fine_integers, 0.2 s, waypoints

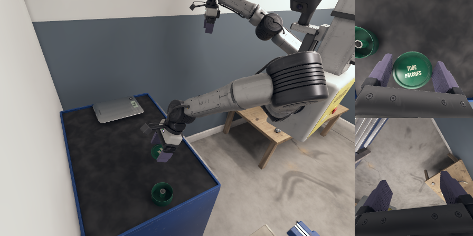R 605 61 342, 0 1 -100, 76 -65 -1, 94. L 214 661 90, 14 39 -91, 94 -35 0, 77. Base. Camera -178 952 631, 57 -53 -62, -63 -77 7
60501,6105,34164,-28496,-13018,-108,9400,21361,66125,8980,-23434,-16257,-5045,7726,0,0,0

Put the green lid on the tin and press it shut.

60494,6099,34168,-28503,-13021,-106,9400,11273,71173,8480,-21013,-18226,-5110,6728,-17,-19,0
